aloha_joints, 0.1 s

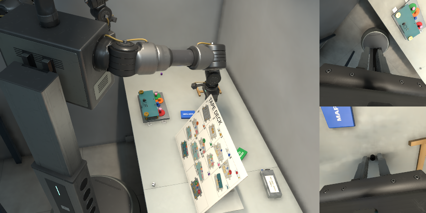R joints 71 46 -118 64 -47 5 -10, 510 -492 20, 0 0 -100, 84 55 0, 24. L joints 109 -2 -105 119 -67 10 10, 372 4 314, 0 0 -100, -34 -94 0, 19. Torso joints 930. Base. Camera -689 -696 1231, 65 26 -72, 38 -93 1
[1.908, -0.030, -1.834, 2.076, -1.172, 0.170, 0.178, 0.17, 1.247, 0.798, -2.065, 1.112, -0.819, 0.090, -0.172, 0.22, 0.930, 0.000, 0.000, 0.000]

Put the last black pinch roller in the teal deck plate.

[1.908, -0.030, -1.834, 2.075, -1.172, 0.170, 0.178, 0.17, 1.238, 0.793, -2.064, 1.102, -0.810, 0.091, -0.174, 0.22, 0.930, 0.000, 0.000, 0.000]
